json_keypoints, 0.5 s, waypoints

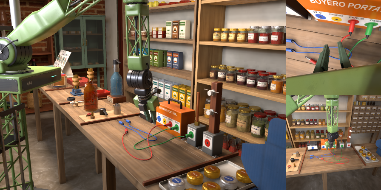R 754 63 71, 16 39 -91, 93 -37 0, 26. Base. Camera 1016 -1151 501, -24 94 -24, 97 25 0
{"arm": {"points": [735.1, 16.7, 180.4, 732.6, 71.6, 71.3, 775.0, 55.0, 71.5]}, "base": [0.0, 0.0, 0.000]}

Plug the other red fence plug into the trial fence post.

{"arm": {"points": [671.1, 8.0, 172.1, 637.9, 52.5, 63.3, 682.4, 62.3, 63.3]}}
